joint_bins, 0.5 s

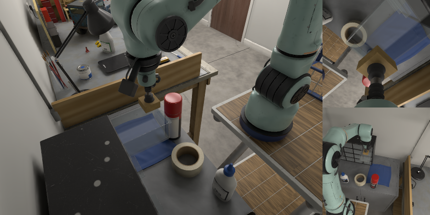R joints 1 5 0 113 0 63 120, 678 -132 337, 0 0 -100, 86 -50 0, 0. Camera 813 197 647, -33 -65 -69, -87 49 -5

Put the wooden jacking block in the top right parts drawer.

126 131 129 129 128 124 131 0
